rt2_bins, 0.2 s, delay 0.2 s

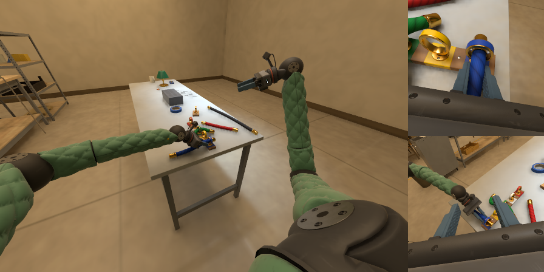R 619 -529 377, 60 70 -39, 76 -65 0, 60. L 715 -396 40, 1 -80 -59, -100 4 -7, 23. Camera 139 -51 544, 72 -42 -56, -50 -86 0

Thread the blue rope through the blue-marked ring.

0 128 128 128 128 128 128 117 128 127 128 130 128 128 255
